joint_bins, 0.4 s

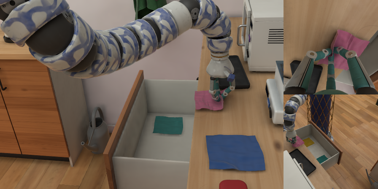R joints 25 10 -27 16 -47 -34 -132, 775 -130 924, 3 -4 -100, -59 80 -5, 3, tips 0 -6 145, 10 6 147, -9 6 147. Torso joints 783. Camera -8 -840 1557, 47 73 -50, 81 -58 -8

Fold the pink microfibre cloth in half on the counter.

129 128 128 127 130 128 130 0 128 128 128 128 128 128 128 128 128 128
